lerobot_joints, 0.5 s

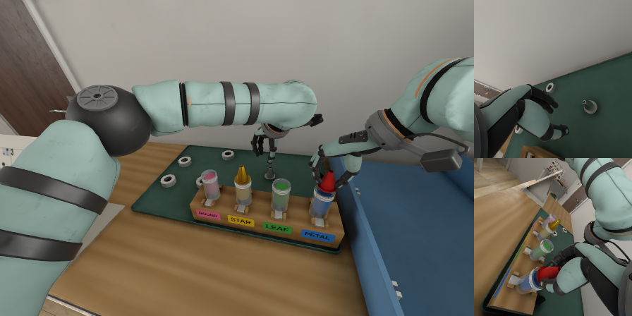R joints 92 59 -43 104 127 -92 25, 513 -80 1028, 0 0 -100, 35 94 0, 18, tips 13 24 104, 18 55 105, 3 54 104. L joints 127 35 -97 73 119 -111 139, 636 60 990, -1 0 -100, -75 -66 1, 35, tips 13 -16 105, 18 -64 106, 3 -62 105. Torso joints 149. Base. Head 14 21. Camera 222 22 1276, 79 23 -57, 24 -97 -6
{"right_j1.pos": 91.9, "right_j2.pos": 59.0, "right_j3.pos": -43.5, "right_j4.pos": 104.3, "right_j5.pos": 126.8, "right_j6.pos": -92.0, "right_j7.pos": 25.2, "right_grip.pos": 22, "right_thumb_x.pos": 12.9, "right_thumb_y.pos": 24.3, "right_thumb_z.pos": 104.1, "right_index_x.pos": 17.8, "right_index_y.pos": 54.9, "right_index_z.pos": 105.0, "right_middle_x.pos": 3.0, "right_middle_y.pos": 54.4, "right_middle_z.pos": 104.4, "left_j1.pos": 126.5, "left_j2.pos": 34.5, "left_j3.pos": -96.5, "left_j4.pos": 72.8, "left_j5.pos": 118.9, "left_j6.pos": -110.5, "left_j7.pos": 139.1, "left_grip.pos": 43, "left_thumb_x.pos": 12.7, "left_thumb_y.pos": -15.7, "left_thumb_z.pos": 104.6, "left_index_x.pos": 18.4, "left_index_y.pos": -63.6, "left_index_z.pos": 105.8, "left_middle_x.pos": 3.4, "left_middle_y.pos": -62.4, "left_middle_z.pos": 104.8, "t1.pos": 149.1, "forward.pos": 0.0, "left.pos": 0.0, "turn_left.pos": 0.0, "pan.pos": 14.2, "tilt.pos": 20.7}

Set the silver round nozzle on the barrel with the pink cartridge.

{"right_j1.pos": 92.0, "right_j2.pos": 58.9, "right_j3.pos": -43.5, "right_j4.pos": 104.4, "right_j5.pos": 126.9, "right_j6.pos": -92.0, "right_j7.pos": 25.2, "right_grip.pos": 3, "right_thumb_x.pos": 14.8, "right_thumb_y.pos": 40.0, "right_thumb_z.pos": 99.5, "right_index_x.pos": 17.1, "right_index_y.pos": 42.6, "right_index_z.pos": 101.0, "right_middle_x.pos": 3.2, "right_middle_y.pos": 50.7, "right_middle_z.pos": 103.3, "left_j1.pos": 118.6, "left_j2.pos": 16.0, "left_j3.pos": -98.8, "left_j4.pos": 39.9, "left_j5.pos": 117.2, "left_j6.pos": -110.3, "left_j7.pos": 137.5, "left_grip.pos": 43, "left_thumb_x.pos": 12.8, "left_thumb_y.pos": -15.5, "left_thumb_z.pos": 104.6, "left_index_x.pos": 17.4, "left_index_y.pos": -62.6, "left_index_z.pos": 104.8, "left_middle_x.pos": 3.4, "left_middle_y.pos": -63.4, "left_middle_z.pos": 105.8, "t1.pos": 149.2, "forward.pos": 0.1, "left.pos": 0.0, "turn_left.pos": 0.0, "pan.pos": 14.2, "tilt.pos": 20.6}
